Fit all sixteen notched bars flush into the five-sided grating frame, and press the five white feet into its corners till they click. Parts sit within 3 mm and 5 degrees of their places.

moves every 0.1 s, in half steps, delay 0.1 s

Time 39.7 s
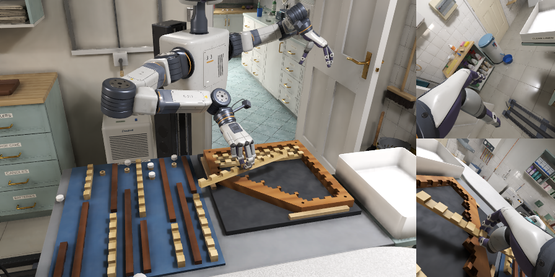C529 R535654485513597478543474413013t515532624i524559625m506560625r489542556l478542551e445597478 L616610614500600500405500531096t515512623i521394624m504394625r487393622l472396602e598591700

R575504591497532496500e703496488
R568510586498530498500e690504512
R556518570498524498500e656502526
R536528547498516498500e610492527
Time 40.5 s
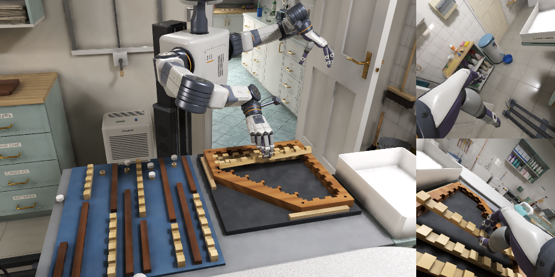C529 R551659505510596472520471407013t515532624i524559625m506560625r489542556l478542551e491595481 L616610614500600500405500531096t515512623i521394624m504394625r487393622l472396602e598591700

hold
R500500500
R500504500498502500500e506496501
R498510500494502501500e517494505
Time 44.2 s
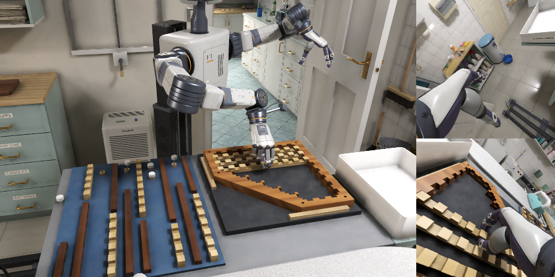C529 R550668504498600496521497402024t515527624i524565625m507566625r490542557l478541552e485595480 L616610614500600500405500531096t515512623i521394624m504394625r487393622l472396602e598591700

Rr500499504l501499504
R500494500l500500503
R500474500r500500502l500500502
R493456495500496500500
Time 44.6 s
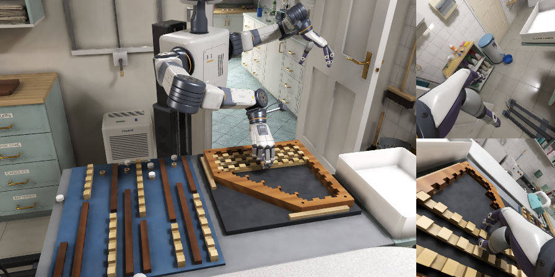C529 R550667504498600496521497402024t515527624i524566625m506566625r490541562l478540557e485594480 L616610614500600500405500531096t515512623i521394624m504394625r487393622l472396602e598591700

R468452477500484500500r500500502
R443460458502472500500r500500502l501500501
R424474445502464500500r500500502e344494488
R420488440500460500500r500500502e332508502
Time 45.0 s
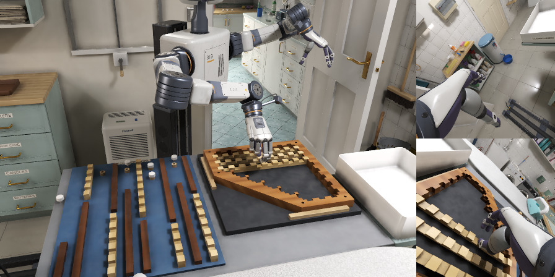C529 R543658498499600497534497406024t515527624i524566625m506566625r490540565l478540558e464591477 L616610614500600499405500531096t515512623i521394624m504394625r487393622l472396602e598591700

R418496442500458500500l500499501e325522520
R417500446500458500500
R416500453500460500500
R412500457502460500500
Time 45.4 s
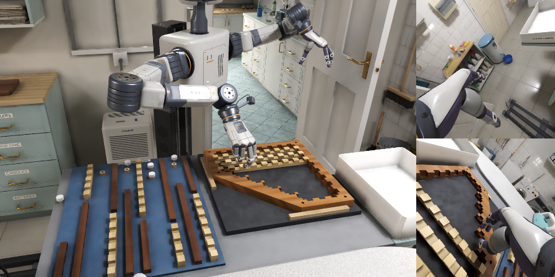C529 R526657487500600497560498420024t515527624i524566625m506566625r490540566l478539559e429597484 L616610614500600499405500531096t515512623i521394624m504394625r487393622l472396602e598591700

R411500462502460500500
R408500468500458500500
R407500474500458502500
R406500481500460502500e412544597
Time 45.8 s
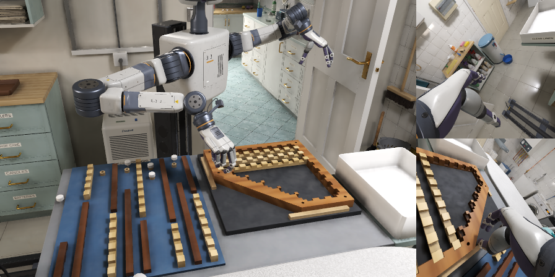C529 R510657480501600498578498437024t515527624i524566625m506566625r490540566l478539560e407605497 L616610614500600499405500531096t515512623i521394624m504394625r487393622l472396602e598591700

R402502485500458502500
R401502491500458500500
R396500496500458500500e449522589
R395500503500458502500e460524581
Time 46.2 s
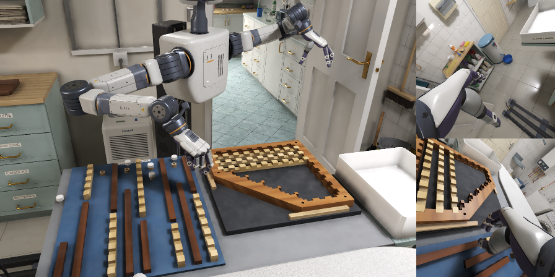C529 R488657477501600499594499465024t515527624i524566625m506566625r490540566l478539560e389613521 L616610614500600500405500531096t515512623i521394624m504394625r487393622l472396602e598591700

R396500508500458502500e469522574
R393502513502456502500e476520567
R392504519502456502500e481518562
R392508521502458502500e486512553
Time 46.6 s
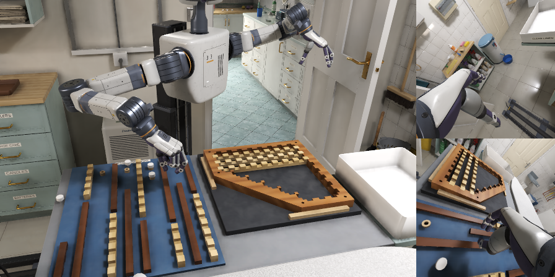C529 R469657478501600499599499490024t515527624i524566625m506566625r490540566l478539560e384617533 L616610614500600500405500531096t515512623i521394624m504394625r487393622l472396602e598591700

R396520523501460504500e489508546
R410530520501466504500e493510535
R439540514501476504500
R468540505502486502500
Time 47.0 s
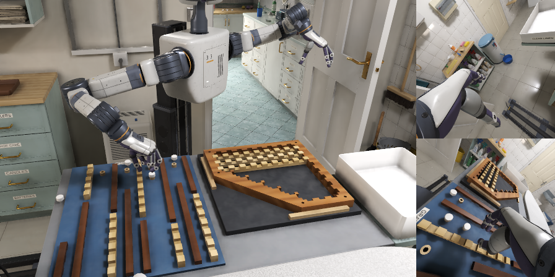C529 R448660483501600499599499517024t515527624i524566625m506566625r490540566l478539560e382620543 L616610614500600500405500531096t515512623i521394624m504394625r487393622l472396602e598591700

R488528502
hold
hold
hold
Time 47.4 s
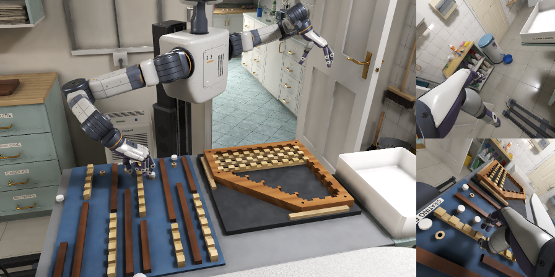C529 R444666484501600500597499522024t515527624i524566625m506566625r490540566l478539560e382621545 L616610614500600500405500531096t515512623i521394624m504394625r487393622l472396602e598591700

R500512500
R500526500500500502500
R500532500
R500530502t500504500i500496500m500496500
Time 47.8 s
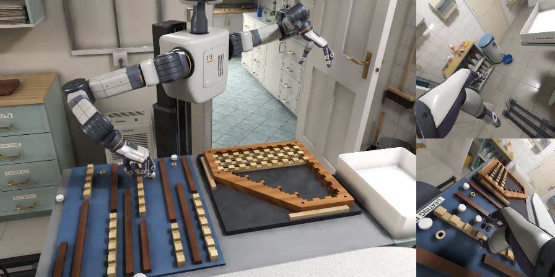C529 R444669484500600500597500523024t515527624i524566625m506566625r490540566l478539560e382621544 L616610614500600500405500531096t515512623i521394624m504394625r487393622l472396602e598591700

R500518500
R500508500i500496500m500496500
R500502500t500503500i500496500m500496500
Rt500501500
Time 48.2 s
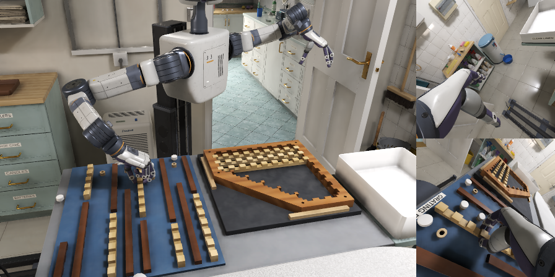C529 R444672484500600500597500522016t515531624i524561626m506561625r490540566l478539560e382621544 L616610614500600500405500531096t515512623i521394624m504394625r487393622l472396602e598591700

Rt500506498i499497499m500498499r500500499l501500499
Rt501513496i499495498m500495498r500500497l501500498
Rt502519493i498492497m500493496l501500497
R500488500t502518494r500500497
R500470500i499491497m499491496r500500497l501500497
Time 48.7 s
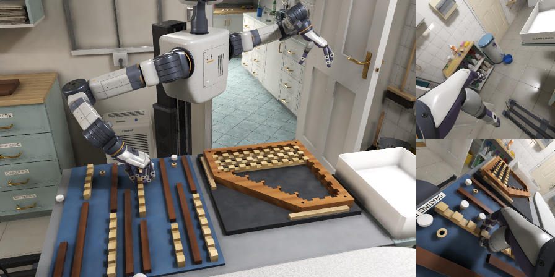C529 R444672484500600500597500522013t515533623i523561625m507561625r490540563l479539557e382621545 L616610614500600500405500531096t515512623i521394624m504394625r487393622l472396602e598591700

R508444499498504500500i499490497e500494498
R521424495500508498500r500500497l501501498
R549424488499516496500r500501497l500500498
R578442480499526494500
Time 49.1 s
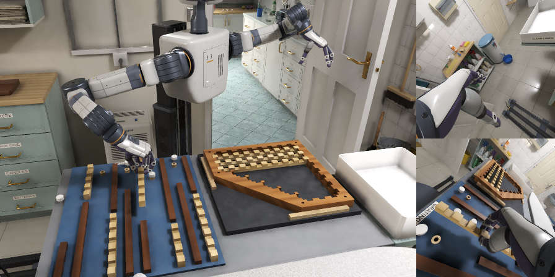C529 R449659483501600500599499517013t515533624i524561625m506561625r490540560l479539554e382619543 L616610614500600500405500531096t515512623i521394624m504394625r487393622l472396602e598591700

R601466476499534494500r500501497l500500498e513494451
R609486474501536492500e516496447
R614494476501538492500e517492443
R614498480499540492500m500492497r500501499l500501499e519484440
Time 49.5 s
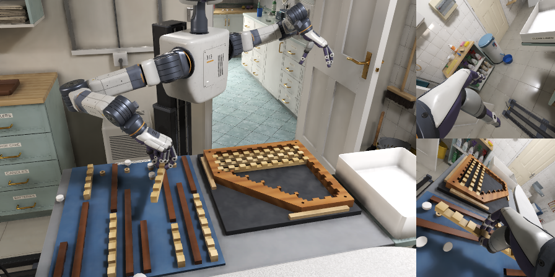C529 R471654478505600500600495492013t515533624i524561625m506561625r490541557l479539552e385617531 L616610614500600500405500531096t515512623i521394624m504394625r487393622l472396602e598591700

R611500484496540490500e523482440
R612500488496540490500e528476433
R611500495496540490500r499501499l500501499e539476425
R609500499497538492500e548476417
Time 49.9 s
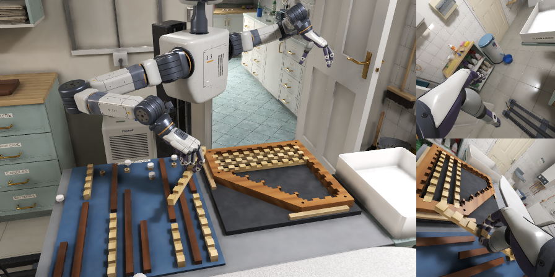C529 R493654475509600496593490465013t515533624i524561625m506561625r490542557l478541551e391612517 L616610614500600500405500531096t515512623i521394624m504394625r487393622l472396602e598591700

R608500505495540493500e559478412
R605500508495540493500
R603498514494540491500
R602498518494538491500
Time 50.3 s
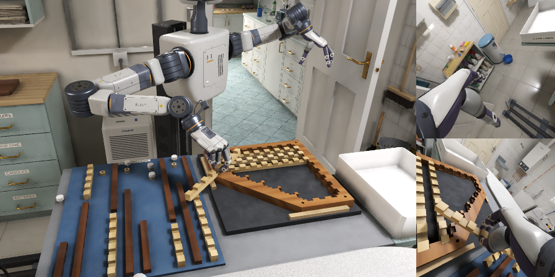C529 R515654477512599491579485441013t515533624i524561625m506561625r490543556l478541551e406606498 L616610614500600500405500531096t515512623i521394624m504394625r487393622l472396602e598591700

R599500525494540491500
R598500531495540493500
R597500535495540493500
R595498538495540493500
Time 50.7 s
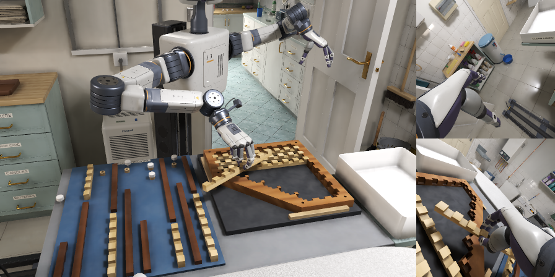C529 R532654481514598485562479425013t515533624i524561625m506561625r490543556l478541551e427597484 L616610614500600500405500531096t515512623i521394624m504394625r487393622l472396602e598591700

R594500544495540493500e696462469
R593500548495540495500e695472489
R589504551495538495500e684488509
R583512550495536497500e666504524
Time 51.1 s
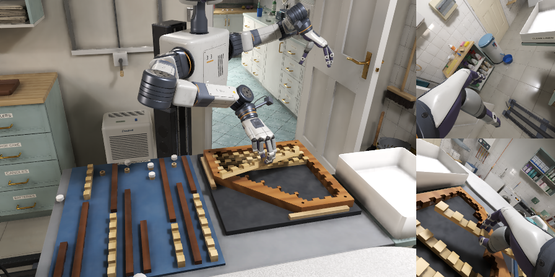C529 R553654491513596476535473410013t515533624i524561625m506561625r490543556l478541551e474590478 L616610614500600500405500531096t515512623i521394624m504394625r487393622l472396602e598591700

R565520540495530497500
R543530526498520498500
R520528513498510498500
hold
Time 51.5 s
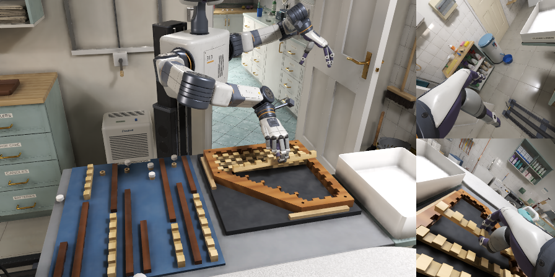C529 R563659497510596473521471406013t515533624i524561625m506561625r490543556l478541551e492593482 L616610614500600500405500531096t515512623i521394624m504394625r487393622l472396602e598591700

hold
R500500500
hold
hold
R500504500498500500500
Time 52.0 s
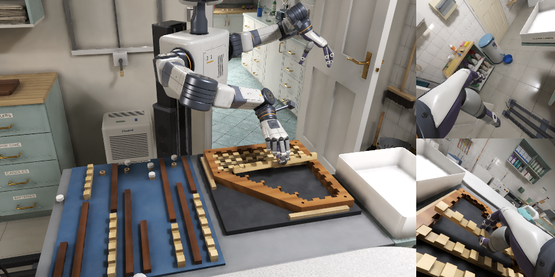C529 R563660497510595472520470407013t515533624i524561625m506561625r490543556l478541551e494594483 L616610614500600500405500531096t515512623i521394624m504394625r487393622l472396602e598591700

R498508502496500501500
R498512502496500503500
R500512502
R500510500
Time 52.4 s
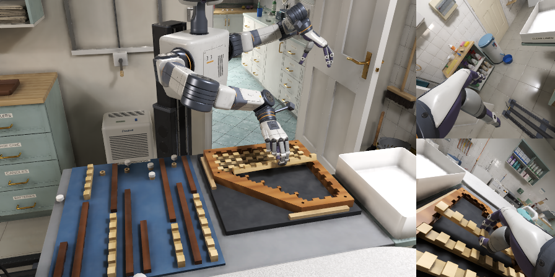C529 R563662497510595470520469407013t515533624i524561625m506561625r490543556l478541551e495595483 L616610614500600500405500531096t515512623i521394624m504394625r487393622l472396602e598591700

R498506498
R496504499498500502500
R496504501499500504500
R500506500499500506500
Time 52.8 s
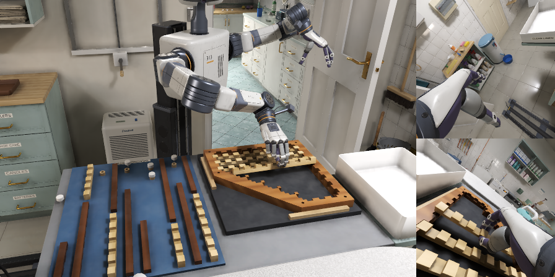C529 R562663497509595470521468407013t515533624i524561625m506561625r490543556l478541551e495596483 L616610614500600500405500531096t515512623i521394624m504394625r487393622l472396602e598591700

R502506502
R501504504499500504500
R499502506500500502500
R499502506504500501500
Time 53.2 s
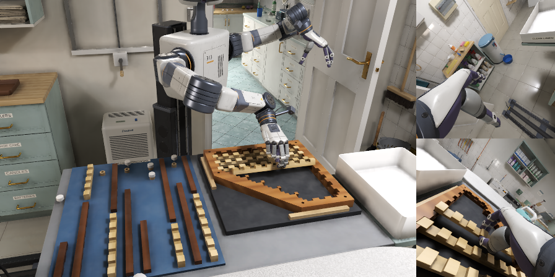C529 R562664498505595469522468408013t515533624i524561625m506561625r490543556l478541551e497596484 L616610614500600500405500531096t515512623i521394624m504394625r487393622l472396602e598591700

R500502502519500503500
R501500496532500507500e470490489
R503502491535500507500t502516495m499490496l500501500
R503506491532500507500
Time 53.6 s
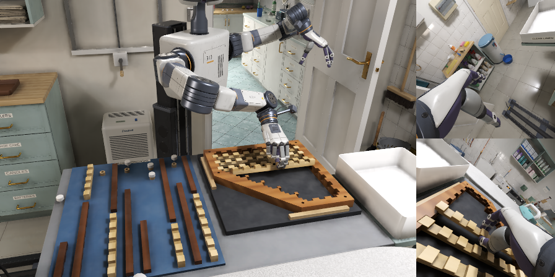C529 R562665498503598480522480405013t515533623i524561625m506561625r490543556l478541551e494596483 L616610614500600500405500531096t515512623i521394624m504394625r487393622l472396602e598591700

R501510494523500504500
R499510496512500502500
R500512498506500501500
R500512500
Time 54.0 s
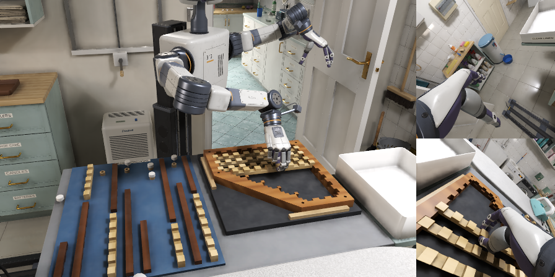C529 R562667497499600497522497403013t515533624i524561625m506561625r489543556l478542551e489596481 L616610614500600500405500531096t515512623i521394624m504394625r487393622l472396602e598591700

R500510500
R500510500
hold
hold
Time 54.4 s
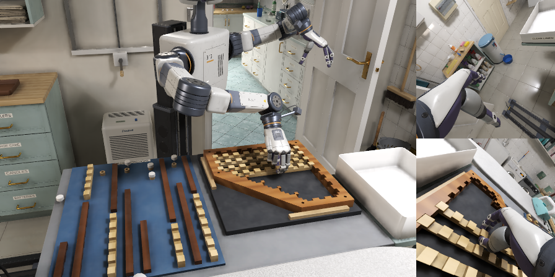C529 R562669497499600497522498403013t515533624i524560625m506561625r489543556l478542551e489597481 L616610614500600500405500531096t515512623i521394624m504394625r487393622l472396602e598591700

Rt502515495i499492497m500492496
Rt501507498i499496498m500496498
Rt500499500i500501500m500501500
Rt500497500i500503500m500503500
Rt500496500i500504500m500504500
hold
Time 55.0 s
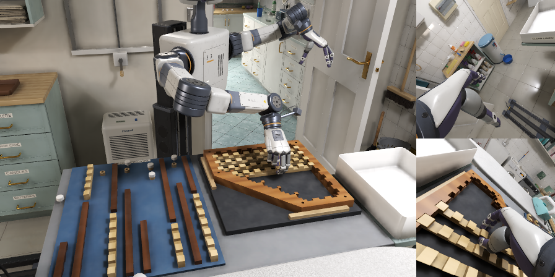C529 R562669497499600497522498403019t515530624i524563625m506563625r489543556l478542551e489597481 L616610614500600500405500531096t515512623i521394624m504394625r487393622l472396602e598591700

Ri500503500r500499502l500499501
Rm500501500r500500503l501498503
Rm500501500
Rr500500502
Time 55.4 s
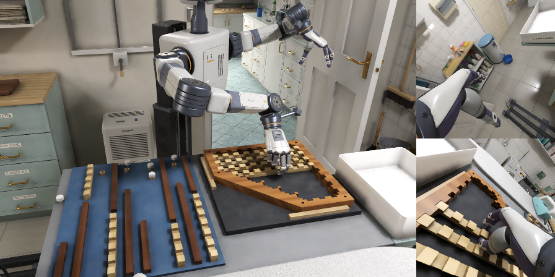C529 R562669497499600497522498403022t515529624i524566625m506566625r490542559l478540553e489597481 L616610614500600500405500531096t515512623i521394624m504394625r487393622l472396602e598591700

R500498500l500500501
R500482500t500499501r500499501
R500462500
R488450488500508500500r500500502l501500502e483472497
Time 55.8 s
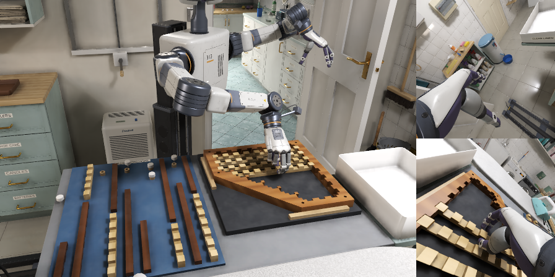C529 R562665497499600497522498403024t515528624i524566625m506566625r490541560l478540554e489596481 L616610614500600500405500531096t515512623i521394624m504394625r487393622l472396602e598591700

R469448469500522500500r500500503l501499504e468468493
R454460453502532500500l501499504
R445478446502538500500r500500502
R442492442500540500500r500500502l500500502
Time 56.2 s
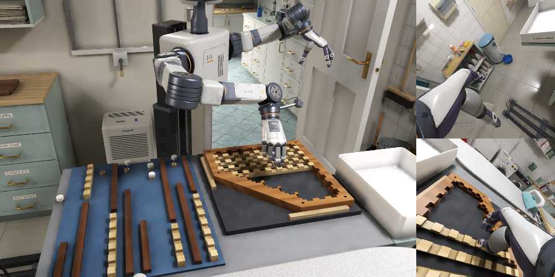C529 R554657489499600498503498400024t515528625i524566625m506566625r490541563l479539558e481592479 L616610614500600500405500531096t515512623i521394624m504394625r487393622l472396602e598591700

R442498442500542500500
R442500442500542500500
R442500442500542500500r500499501e459500494
R442500442500540500500e461498496
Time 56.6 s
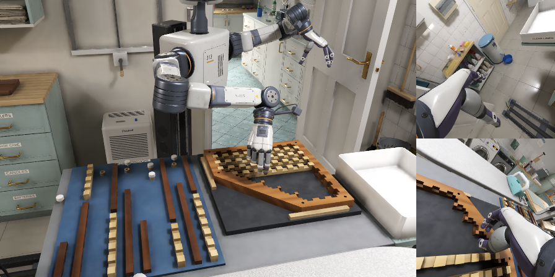C529 R542657477499600499474499403024t515528625i524566625m506566625r490541565l478539559e472593477 L616610614500600500405500531096t515512623i521394624m504394625r487393622l472396602e598591700

R442500440500540500500r500499501
R442502442500540500500
R445502444500540500500
R442500442500542500500
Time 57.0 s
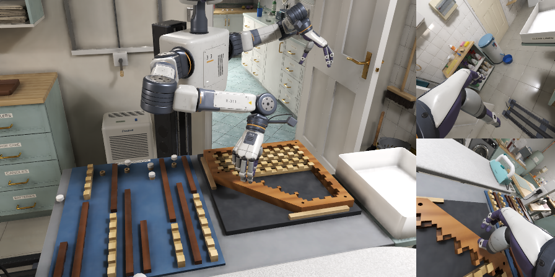C529 R531657465499600499448499415024t515528625i524566625m506566625r490540566l478539559e464594477 L616610614500600500405500531096t515512623i521394624m504394625r487393622l472396602e598591700

R442500442500540500500
R442500442500540500500e468500501
R442500442500540500500e476496502
R445500444500540500500
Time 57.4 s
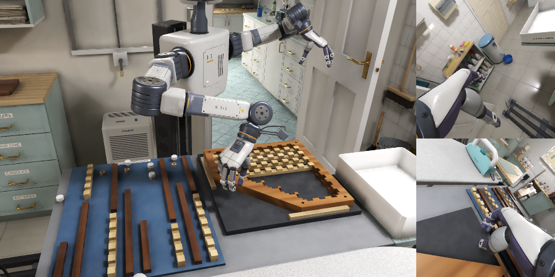C529 R519657453499600500426499433024t515528625i524566625m506566625r490540566l478539559e457595477 L616610614500600500405500531096t515512623i521394624m504394625r487393622l472396602e598591700

R444500442500542500500
R442502442500542500500
R442504442500540500500
R445512446500538500500
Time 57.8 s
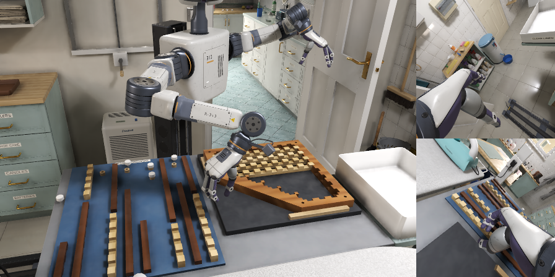C529 R507658442500600500409500458024t515528625i524566625m506566625r490540566l478539559e453596477 L616610614500600500405500531096t515512623i521394624m504394625r487393622l472396602e598591700

R447524448500536500500
R460536462500528500500
R478540477498516500500
R490532489498508500500
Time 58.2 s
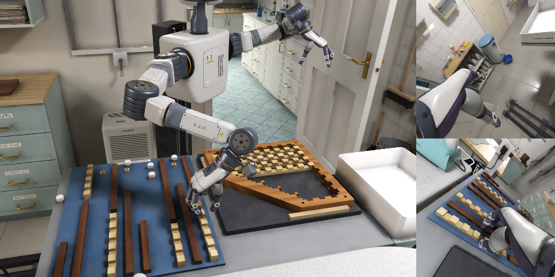C529 R499663434500600501403500476024t515528625i524566625m506566625r490540566l478539559e453598477 L616610614500600500405500531096t515512623i521394624m504394625r487393622l472396602e598591700

hold
hold
hold
hold
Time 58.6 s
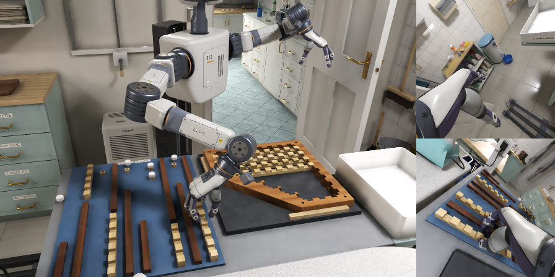C529 R499666433500600500402500478024t515528625i524566625m506566625r490540566l478539559e453600477 L616610614500600500405500531096t515512623i521394624m504394625r487393622l472396602e598591700

R500514502e500496502
R501528504500498500500
R501534504
R500532502t500506500i500496500m500495500
R500520500
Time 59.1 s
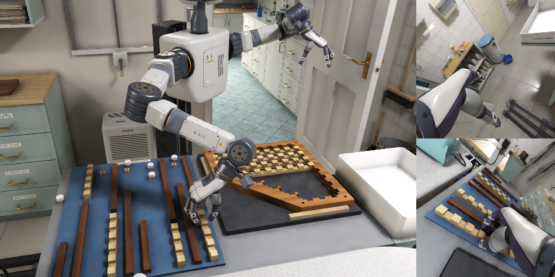C529 R499670433500600500403500477024t515528625i524566625m506566625r490540566l478539559e454600477 L616610614500600500405500531096t515512623i521394624m504394625r487393622l472396602e598591700

R500508498t500506500i500496500m500495500
Rt500501499m500499500
R500502500t501508497i499498499m500497498
Rt502516495i499494498m500494497r500500497l501500497
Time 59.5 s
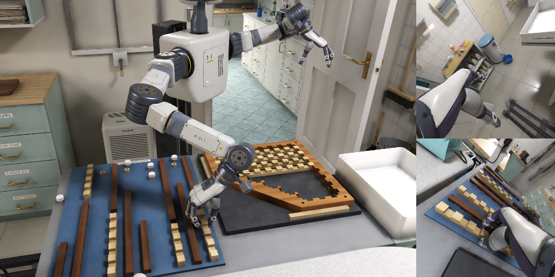C529 R499673433500600500403500477016t515532625i524563625m506562626r490540566l478539559e454601477 L616610614500600500405500531096t515512623i521394624m504394625r487393622l472396602e598591700

Rt502521493i499492497m500491496
Rt502519493r500500497
R498490500i499491497m499490496r500500497l501501498
R498470500l501501498
